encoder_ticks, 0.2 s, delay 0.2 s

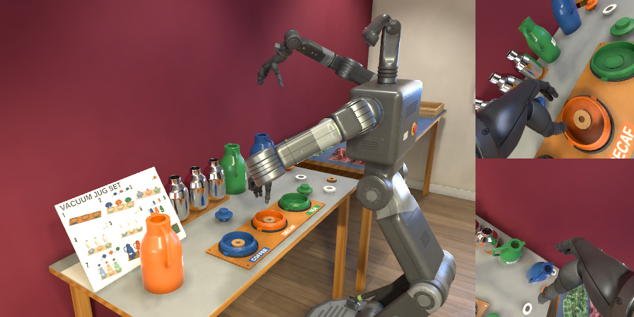R joints 103 35 -71 82 -110 91 -137, 574 -189 522, 0 0 -100, 100 0 0, 96, tips 15 -12 123, 21 106 124, 4 106 125, -13 107 122, -28 104 102. L joints 57 57 -89 120 32 -49 50, 392 161 124, 0 0 -100, -86 50 0, 56, tips 15 -11 124, 24 -82 125, 6 -82 126, -10 -40 66, -22 -39 59. Torso joints 369. Base. Camera -417 1425 811, 56 -76 -33, -81 -59 -2
3221,2450,1235,2979,796,3083,490,96,15,-12,123,21,106,124,4,106,125,-13,107,122,-28,104,102,2692,2693,1037,3408,2407,1494,2614,56,15,-11,124,24,-82,125,6,-82,126,-10,-40,66,-22,-39,59,369,0,0,2048

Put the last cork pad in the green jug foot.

3222,2450,1236,2980,797,3085,490,96,15,-12,123,21,106,124,4,106,125,-13,107,122,-28,104,102,2806,2660,1043,3278,2607,1523,2471,56,16,-11,124,24,-81,125,6,-82,126,-10,-40,66,-21,-40,58,368,0,0,2048
